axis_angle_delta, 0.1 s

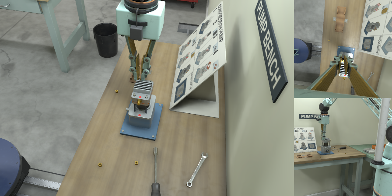R 892 217 187, -1 -1 -100, 100 -1 -1, 9. Base. Camera 1027 -374 725, -12 67 -74, 98 20 2

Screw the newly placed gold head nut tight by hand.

position: 0.3 -0.1 0.0; rotation: 0.00 -0.03 -1.00 19.0; gripper: 0.7
